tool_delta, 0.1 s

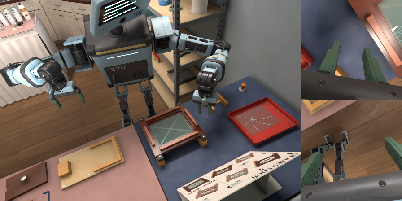R -472 626 604, 0 100 -1, -98 0 -18, 110. L 199 764 598, 5 99 -13, -89 10 44, 38. Base. Camera 904, -8 73 68, 99 11 0

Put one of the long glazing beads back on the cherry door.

R500500500 L548520499496498521500
